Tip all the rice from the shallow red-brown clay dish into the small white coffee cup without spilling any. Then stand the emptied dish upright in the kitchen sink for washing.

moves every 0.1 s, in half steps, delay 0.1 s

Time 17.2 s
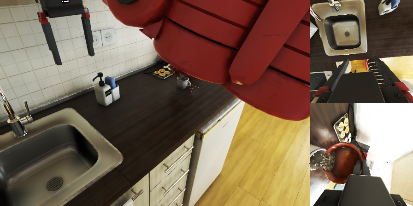C535 R534595499502519598471406519006e558543412 L449547368500600500571500571080e479486329

R494498494503500485500
R495500491503498485500
R495500491503498485500
R495500491504498486500
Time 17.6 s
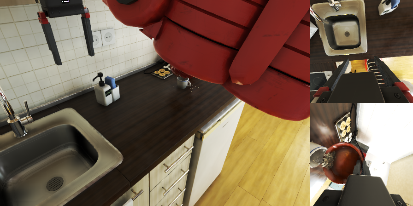C535 R533595499503517598463409517006e556544411 L449547368500600500571500571080e479486329

R497500490504498486500
R497500490505498488500
R499500489505498488500
R499500489508500489500
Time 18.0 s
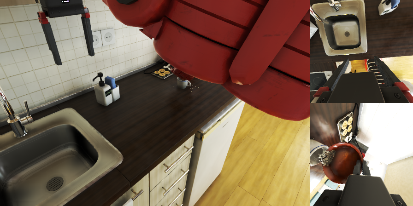C535 R532596498503515599457411515006e555546410 L449547368500600500571500571080e479486329

R499500489508500489500
R499500489508500489500
R500498491508498489500
R500498491508498489500
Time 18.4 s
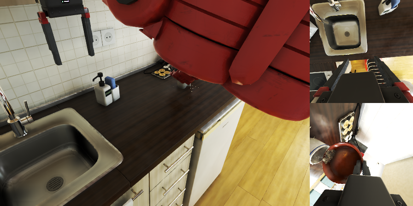C535 R531597496503511599451413511006e555550408 L449547368500600500571500571080e479486329

R499500489506498490500
R499500489506500490500
R501500488509500491500
R501500486511500492500
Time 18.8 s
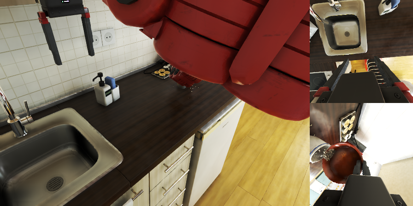C535 R531597495503507600446416508006e554553407 L449547368500600500571500571080e479486329

R499500485512498493500
R500498484514498492500
R501498486514498492500
R502500483514498492500
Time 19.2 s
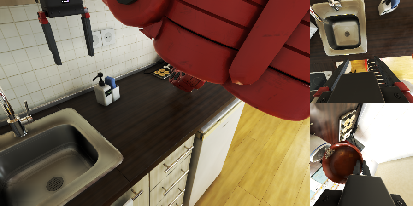C535 R530597493503501600443418502006e555558405 L449547368500600500571500571080e479486329

R502500483513498495500
R501498486513498495500
R503496489
R504500491507500496500
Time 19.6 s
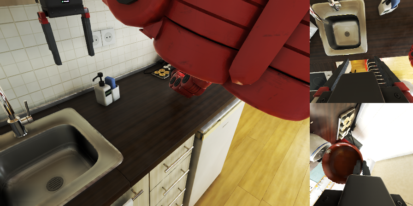C535 R530598491502494600441420496006e556565402 L449547368500600500571500571080e479486329

R503498494504500498500
hold
hold
hold
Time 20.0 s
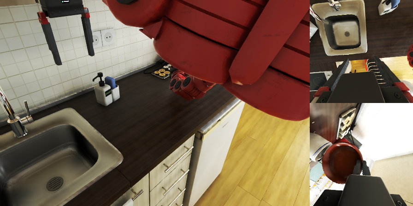C535 R530598490501492600440420494006e557568400 L449547368500600500571500571080e479486330

hold
hold
R504494498
hold
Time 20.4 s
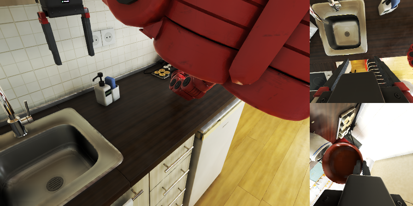C535 R530598490501492600440420494006e557568400 L449547368500600500571500571080e479486330

hold
R498486492496502505500 L501504502503500501460
R490478485489504508500 L497512504505502502460
R478466475479508516500 L493524508509504504460
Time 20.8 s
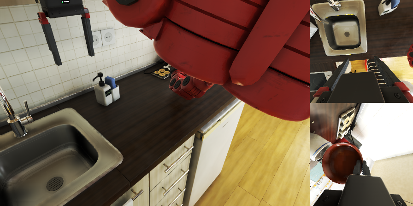C535 R530597490502493600441420496006e556567400 L448548368500600500571500571080e478486329

R465464464470510520500 L488532511510506506460
R455458454466514525500 L484538513513506507473
R448468444462514527500e463410472 L484542513513508507500
R441478436460514528500e463430470 L484542513515508508500
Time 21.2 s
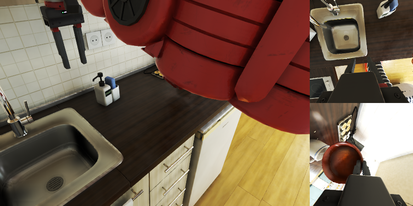C535 R524592485508509599450414512006e550551400 L446553370498600505573498568036e478491328

R437490429461512530500e471448466 L485542515515508508500
R432494423461512530500e470464464 L489542513515506508500
R433500420461512530500 L490544510515506508500
R434502418461512530500 L490542510515506508500
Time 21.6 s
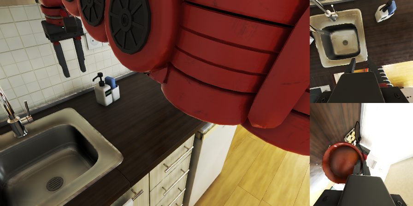C535 R514591474512532594466412534006e545541395 L443561373495599513576495565036e478497325

R431504412461512530500 L493542508514508506500
R432504410461512530500 L494542510515508508500
R435504408460512528500 L498542508515508508500
R445504414466510525500 L499538507513508507500
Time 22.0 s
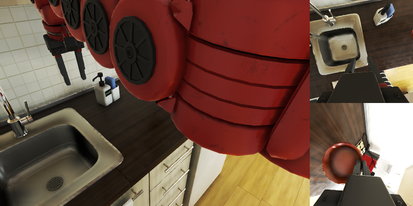C535 R503592461511553584483418554006e541538389 L442568374492597521579493561036e479504322

R453502425469510523500 L502530508513508507500
R456500430473510521500 L503526505512506505500
R457504428471510522500 L505528504513506507500e545624537
R455508420467512524500 L504534500514504506500e558638553
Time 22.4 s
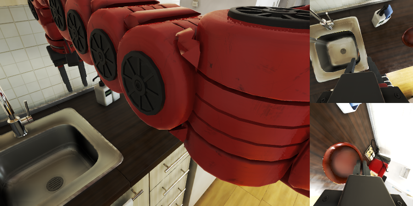C535 R494593449508568573497427569006e536537384 L441573376490596528581492557036e480509319

R452516410464512526500 L508548494514504504500e568636559
R452518405463512529500 L511564483513502502500e569622554
R453524398461512530500 L518570479513502502500e564600543
R455526397461514530500 L520562483511504503500e557580535
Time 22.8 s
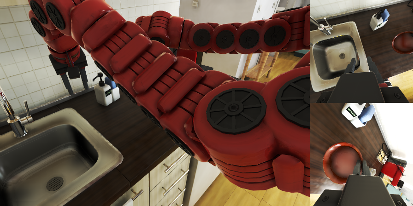C535 R486596435502582558511442581006e533535381 L441579376488592536584490554036e489527325

R455530399460514528500 L521552489512506505500e551566527
R458534400460512528500 L521548489511506508500e544562527
R462538403461512530500 L522546491511506508500
R464540402461512530500 L526548489511506508500
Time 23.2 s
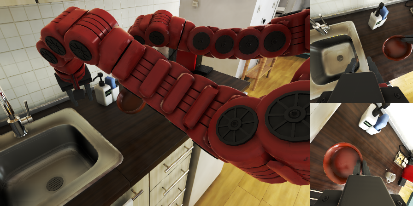C535 R479601419492592539525464590006e532537378 L444587374487589543586488550036e497539330

R467542400461514530500 L525544487513506507500
R468542397460514531500 L527544488513508507500
R468542397460514531500 L525542487513508507500
R470542401461512530500 L526542489512508505500
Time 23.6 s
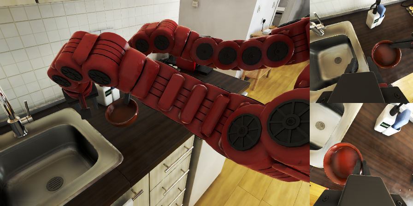C535 R473608403479596521536488592006e535543375 L447595373486585550588488546036e504546331

R477536415466510525500 L521534489510506506500
R485528433472508519500 L520528491509504504500e513554486
R493518456482506512500 L515516494
hold
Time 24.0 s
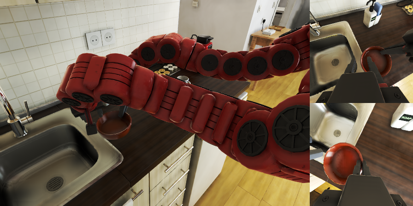C535 R469614390467594505542509590006e539550372 L450601371485582556590487542036e509553330

hold
hold
hold
R504496500499500503500
hold
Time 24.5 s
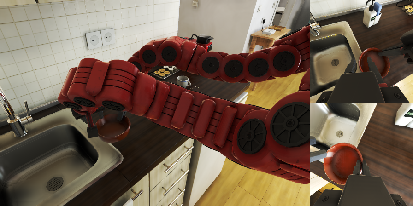C535 R468615389466594503542512590006e540552372 L450601371485581556590488542036e509557329

hold
R502494499498500501500
hold
hold
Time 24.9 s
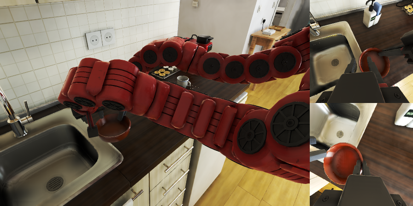C535 R468615389465594503542513590006e540553372 L451601371485581556590488542036e509557329

hold
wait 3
R503498501 L506494499
hold
hold
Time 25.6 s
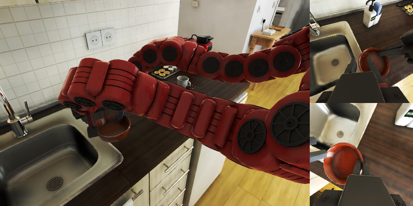C535 R468615389465594503542513590006e540552372 L451601371485581556590488542036e509556329

hold
R504496498 L503510501501502502500
L503526501
L500544500502502504500
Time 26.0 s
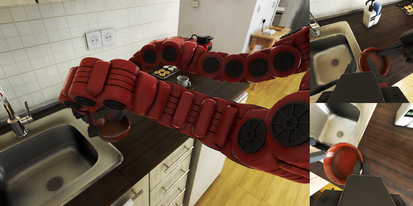C535 R468615389465594503542513590006e540552372 L451601371485581556590488542036e510557329

L500554500504502503500
L502554499
L504550498
L504538498
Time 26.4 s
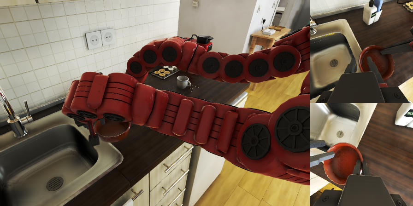C535 R468615389465594503542513590006e540552372 L450609371485580558591488541036e510561327

L504528498
L504516498
hold
hold
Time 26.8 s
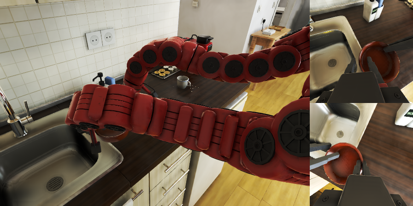C535 R468615389465594503542513590006e540552372 L451615371485580558591488540036e510565326

L502498499501498502464
hold
hold
L503496501
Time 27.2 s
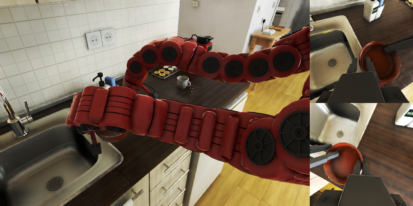C535 R468615389465594503542513590006e540552372 L450615371484580558590488541019e511565326

hold
L505496502500502500500
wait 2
R502498499500500500520
hold
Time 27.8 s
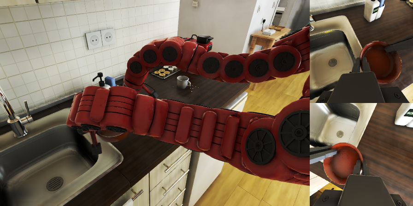C535 R468615389465594503542513590006e540552372 L450615371483580558590489542008e511565326

hold
hold
R504494500
R504480500
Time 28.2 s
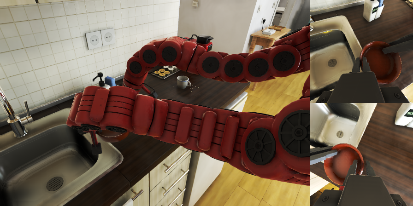C535 R468615389465594503543513590026e540552372 L451615371484580558591489541008e511565326

R505462502500502500500
R511444508499506498500
R524436519498508496500 L502494499500498500500
R546452539496512493500 L495486498500492500500
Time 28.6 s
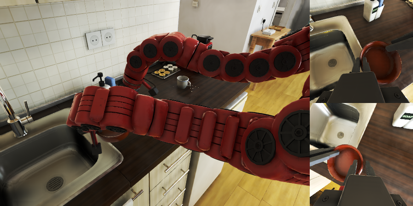C535 R469610389465594503544513589026e540551372 L450615371484580558591489541008e511565326

R568478559497516490492 L483476498500484500500
R586502577496518488500 L465468494500472500500
R598518586495520487500 L448466491499462498500
R603524592494520485500 L433472488499456498500
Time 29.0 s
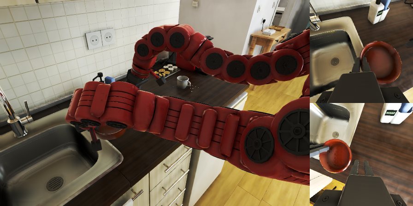C535 R479606398470595504552513585018e543550373 L447612370478580556586489549008e511564327

R603524592495520487500 L425480488501454497500
R604524594495520487500 L419490484502452499500
R607526595495520487500 L414494482502450499500
R608528592494520485500 L415496484502450499500
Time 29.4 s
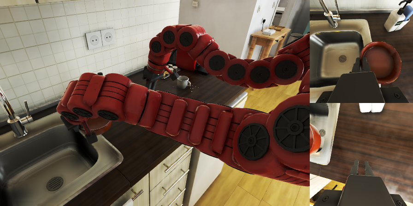C535 R494610413476597504561512578018e549555381 L434610369466581548571488569008e507561328

R608528592494522485500 L413496481500448500500
R606530593495522487500 L415504481502450499500
R604532594495520487500 L415508481502450499500
R604536594496520488500 L418514482503450501500
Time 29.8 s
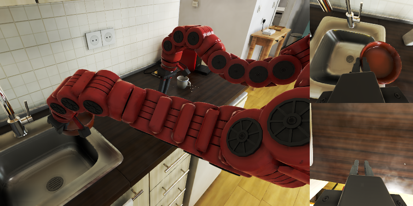C535 R511615428484599503571509570018e555558390 L420611367455581536549489586008e500560327

R602538591496520488500 L422518480502450499500
R601544589496520488500 L422516480503450501500
R601550587496520488500 L423512480502452499500
R597554584496518488500 L436510482502460499500
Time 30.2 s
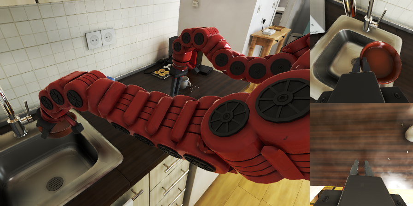C535 R526622442491600502578506562018e563560402 L407615364446581522524489596008e490557326

R594554579496518488500 L452504482502468499500
R586554572497516490500 L472498485504478500500
R575544564498514492500
R562536549499512494500
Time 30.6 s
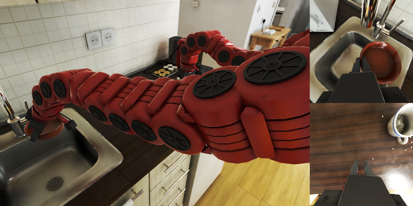C535 R540631455497600500584502554018e571561413 L399616362444581514507488599008e481551327

R546526535
R525514518
R514504509500502500500
R506500503500502500500
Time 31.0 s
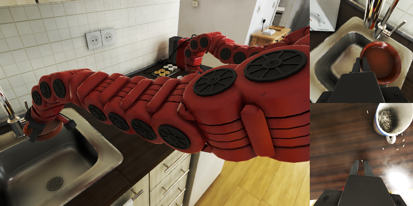C535 R547635460500600500586500551018e575560419 L398616362443581513506488599008e480551327

L502494499
hold
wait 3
R500498500
hold
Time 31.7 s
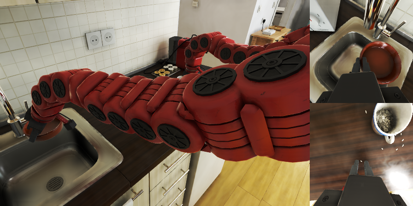C535 R547636461500600500587500550018e575560420 L398616362443581513506488599008e480551327

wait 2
R500498500
R502502499
R501506497
R501510497
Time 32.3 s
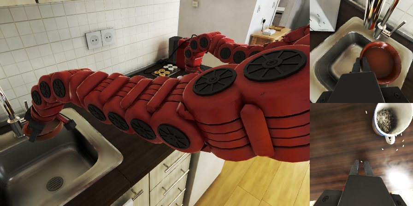C535 R547636461500600500587500550018e575560420 L398616362443581513506488599008e480551327

R502510499
R502508499
R504506498
R504506498
